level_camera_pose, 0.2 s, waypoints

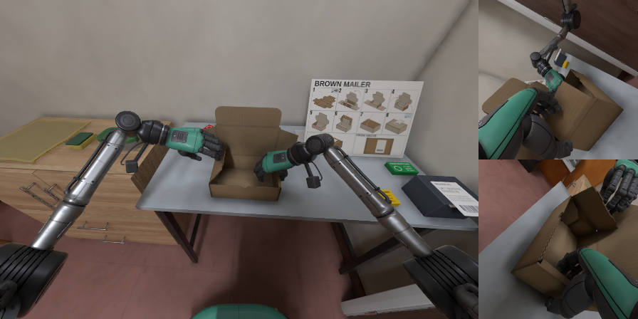R 112 449 371, 4 97 22, -99 1 14, 45, tips 15 16 124, 20 75 125, 4 78 125, -13 79 122, -28 80 109. L -101 349 377, 38 85 36, -92 31 24, 57, tips 15 -11 124, 21 -81 125, 4 -84 125, -13 -83 122, -28 -85 109. Base. Head 0 34. Camera 468, 0 69 73, 100 0 0
R528612343504597522401501514045t500500500i500500500m500500500r500500500l500500500 L475587344538585536408531524057t500500500i500500500m500500500r500500500l500500500 B500500500 E500500

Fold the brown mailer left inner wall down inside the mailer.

R528615343506598521401503514049i502509500r500499500l500499500 L483597347530581550405520524054t500498500i500499501m500502500r500502500 E501497
